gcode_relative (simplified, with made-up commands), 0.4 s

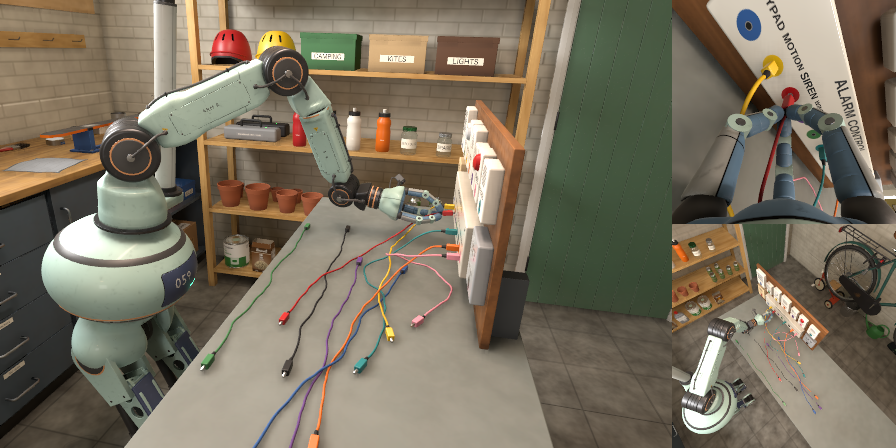R 648 281 85, 99 -1 -16, 7 -86 50, 4, tips 0 -9 148, 10 6 147, -7 5 148. Base. Camera 621 -855 477, -19 91 -36, 98 22 3

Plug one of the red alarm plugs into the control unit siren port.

G91 G1 X0.0 Y0.0 Z0.0 A0.0 B0.0 C0.0 S19.5
M100 (thumb) 0.0 23.6 -12.3
M100 (index) -27.5 -16.1 -18.2
M100 (middle) 22.0 -13.1 -19.6
